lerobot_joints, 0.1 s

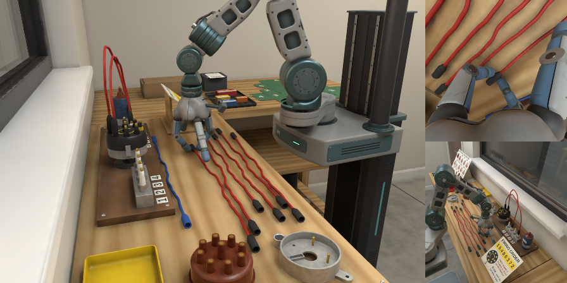R joints -42 64 13 127 2 40 -22, 465 -14 878, -1 -3 -100, 100 -3 -1, 15, tips 0 -17 158, 124 0 138, 0 17 157, -124 0 138. Torso joints 573. Base. Camera 755 963 1283, -32 -88 -36, -94 34 -2
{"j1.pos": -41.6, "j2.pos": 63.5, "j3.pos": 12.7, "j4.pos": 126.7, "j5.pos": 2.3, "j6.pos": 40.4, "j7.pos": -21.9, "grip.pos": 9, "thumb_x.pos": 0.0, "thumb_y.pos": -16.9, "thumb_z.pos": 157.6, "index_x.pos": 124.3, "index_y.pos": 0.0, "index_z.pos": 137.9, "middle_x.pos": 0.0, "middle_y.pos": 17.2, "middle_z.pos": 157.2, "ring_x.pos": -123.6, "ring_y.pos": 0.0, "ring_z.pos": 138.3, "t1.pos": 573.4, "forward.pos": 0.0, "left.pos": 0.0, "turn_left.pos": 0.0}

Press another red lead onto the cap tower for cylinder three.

{"j1.pos": -41.6, "j2.pos": 63.5, "j3.pos": 13.0, "j4.pos": 126.8, "j5.pos": 2.3, "j6.pos": 40.0, "j7.pos": -21.8, "grip.pos": 0, "thumb_x.pos": 0.0, "thumb_y.pos": -12.7, "thumb_z.pos": 157.5, "index_x.pos": 124.5, "index_y.pos": 0.0, "index_z.pos": 138.3, "middle_x.pos": 0.0, "middle_y.pos": 12.2, "middle_z.pos": 157.2, "ring_x.pos": -124.6, "ring_y.pos": 0.0, "ring_z.pos": 137.5, "t1.pos": 573.1, "forward.pos": 0.0, "left.pos": 0.0, "turn_left.pos": 0.0}
